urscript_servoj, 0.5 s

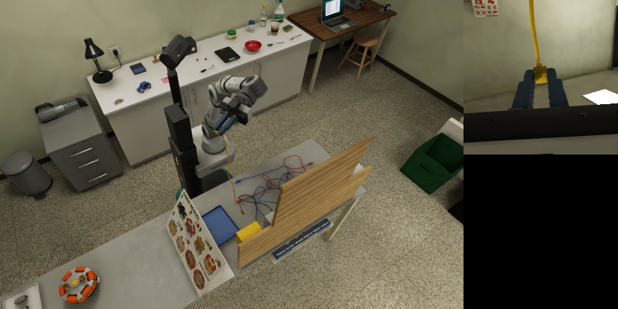R joints 92 13 45 -68 76 54, -163 -503 773, -92 -35 -19, 36 -93 1, 16. Torso joints 420. Base. Camera -477 -1093 1481, 33 53 -78, 85 -53 -1
servoj([1.6144, 0.2309, 0.7920, -1.1827, 1.3328, 0.9442])
rq_move(219)
set_torso([0.420])
set_base([0.000, 0.000, 0.0000])

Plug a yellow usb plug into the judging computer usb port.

rq_move(255)
set_base([0.000, 0.000, -0.0002])
